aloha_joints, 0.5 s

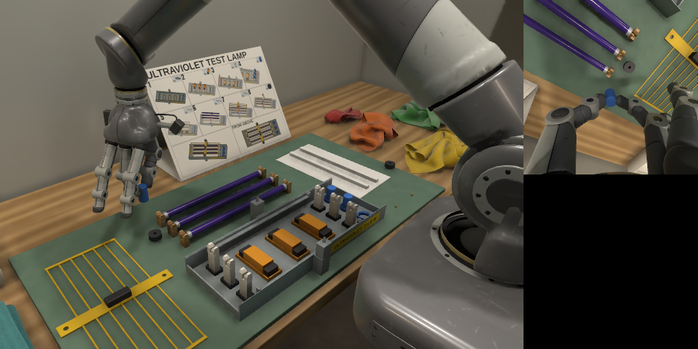R joints -7 44 6 82 -19 64 -122, 681 135 113, -2 5 -100, -45 89 6, 14, tips 0 -19 175, 30 102 173, 0 18 177, -30 102 173. Torso joints 800. Base. Camera -7 495 565, 59 -63 -50, -72 -69 1
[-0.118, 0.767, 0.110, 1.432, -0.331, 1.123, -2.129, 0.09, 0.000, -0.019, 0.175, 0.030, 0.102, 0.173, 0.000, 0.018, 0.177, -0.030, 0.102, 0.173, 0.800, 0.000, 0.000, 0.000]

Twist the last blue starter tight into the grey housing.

[-0.007, 0.548, 0.101, 1.737, -0.274, 1.024, -2.227, 0.00, 0.000, 0.008, 0.161, 0.030, 0.095, 0.176, 0.000, -0.024, 0.153, -0.030, 0.095, 0.176, 0.800, 0.000, 0.000, 0.000]
